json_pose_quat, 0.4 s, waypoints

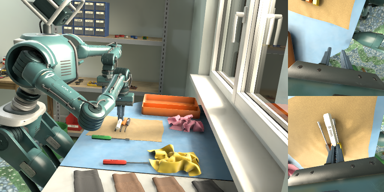R 370 -20 780, 1 9 -100, -100 0 -1, 4. L 273 168 808, 1 0 -100, -100 0 -1, 31. Base. Camera 541 -1229 1242, -6 96 -28, 100 7 6
{"right": {"position": [0.370, -0.020, 0.780], "rotation": [0.034, -0.705, 0.708, 0.030], "gripper": 0.004}, "left": {"position": [0.273, 0.168, 0.808], "rotation": [0.004, -0.708, 0.707, -0.004], "gripper": 0.031}, "base": [0.000, 0.000, 0.000]}

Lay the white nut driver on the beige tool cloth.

{"right": {"position": [0.370, -0.020, 0.771], "rotation": [0.034, -0.707, 0.706, 0.029], "gripper": 0.000}, "left": {"rotation": [0.000, -0.706, 0.708, -0.002]}, "base": [0.001, 0.000, 0.000]}
